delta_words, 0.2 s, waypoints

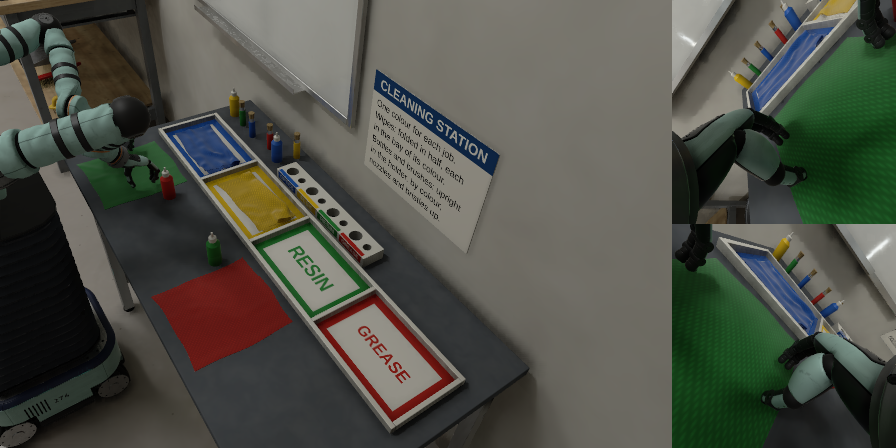R -504 1039 1255, 1 100 2, 81 -2 58, 43, tips 12 11 105, 18 67 106, 3 68 105. L -608 1037 1400, 1 100 1, -81 2 -59, 44, tips 12 -11 104, 18 -68 106, 3 -68 105. Base. Camera 1066, 5 68 73, 100 -7 0

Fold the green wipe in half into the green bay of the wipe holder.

R down 13 tipaway 0 open 1t500500500i500500500m500500500 L down 14 away 1 close 1t500500500i500500499m500500500
